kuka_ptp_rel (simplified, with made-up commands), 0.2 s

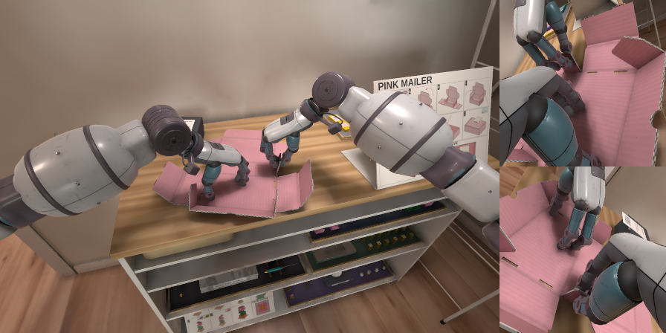R joints 91 36 -56 88 87 -73 -43, 790 -85 49, 8 -1 -100, 11 99 0, 0, tips 22 47 153, 30 65 154, 5 66 153. L joints 87 44 -62 110 66 -64 5, 705 66 22, 0 0 -100, -60 80 0, 79, tips 21 -9 153, 30 -109 155, 6 -108 154. Torso joints 412. Base. Head 0 41. Camera 226 0 513, 76 0 -65, 0 -100 0

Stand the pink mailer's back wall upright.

R: PTP_REL {A1 -1.61, A2 2.41, A3 0.06, A4 6.33, A5 -5.51, A6 4.49, A7 0.67}
R: SET_middle({middle_x 0.8, middle_y -0.9, middle_z -0.2})
L: PTP_REL {A1 -0.01, A2 0.00, A3 0.00, A4 -0.05, A5 0.03, A6 0.02, A7 -0.05}
L: GRIP(81.9)
